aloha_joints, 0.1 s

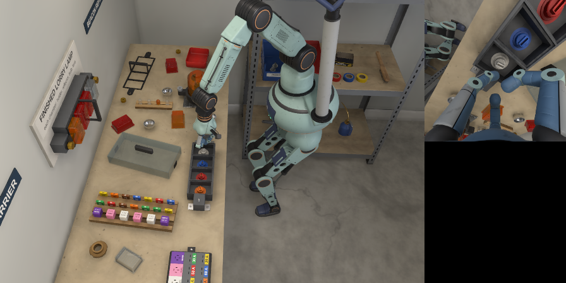R joints -29 31 108 -8 35 35, 400 232 75, 1 -1 -100, 100 0 1, 9, tips 0 0 147, 17 10 108, -16 9 109. Torso joints 271. Base. Camera 506 1306 1323, -8 -65 -76, -99 12 0
[-0.508, 0.534, 1.881, -0.134, 0.605, 0.613, 0.07, 0.000, 0.000, 0.147, 0.017, 0.010, 0.108, -0.016, 0.009, 0.109, 0.271, 0.000, 0.000, 0.000]

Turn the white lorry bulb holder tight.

[-0.501, 0.545, 1.887, -0.142, 0.589, 0.617, 0.07, 0.000, 0.001, 0.147, 0.016, 0.010, 0.109, -0.016, 0.009, 0.109, 0.271, 0.000, 0.000, 0.000]
